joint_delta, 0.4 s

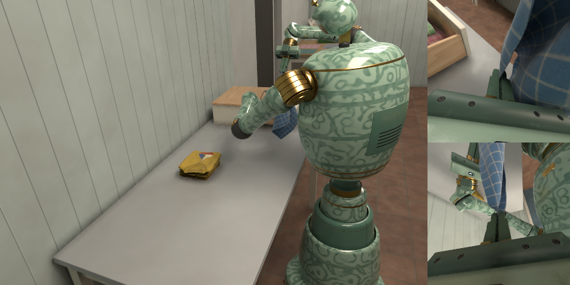R joints 110 32 -89 91 164 -90 145, 435 -27 1174, -32 59 -74, -88 -48 0, 2. L joints 51 18 -52 81 118 -86 -42, 458 -39 921, -23 -79 -57, -96 29 -2, 2. Torso joints 344. Base. Camera -762 970 1558, 81 -40 -43, -48 -87 -9

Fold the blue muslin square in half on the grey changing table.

R532477484503488465517503 L505505501502511491503503 B500500500
